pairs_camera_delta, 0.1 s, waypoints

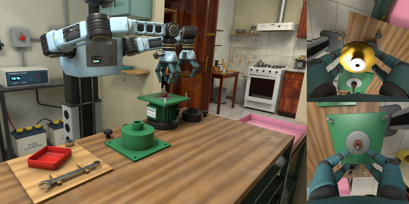R 66 -104 1014, -3 97 25, -69 -20 70, 39, tips 19 -28 131, 19 28 131, -19 27 131, -19 -28 131. L 177 -146 1172, -3 97 25, 86 15 -48, 63, tips 19 39 123, 19 -41 126, -19 -40 127, -19 38 125. Base. Camera 1253, 3 -97 -25

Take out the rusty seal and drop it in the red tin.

R: position x=-1 y=+48 z=+13 rotation rx=+0.2 ry=-0.2 rz=-0.2 grip=+1 index index_x=+0 index_y=+0 index_z=+0 middle middle_x=+0 middle_y=+0 middle_z=+0 ring ring_x=+0 ring_y=+0 ring_z=+0 | L: position x=+0 y=-2 z=-1 rotation rx=+0.2 ry=-0.2 rz=+0.0 grip=-14 thumb thumb_x=+0 thumb_y=-12 thumb_z=-3 index index_x=+0 index_y=+20 index_z=-4 middle middle_x=+0 middle_y=+20 middle_z=-4 ring ring_x=+0 ring_y=-18 ring_z=-3 | base forward=+0 left=+0 turn_left=+0.0
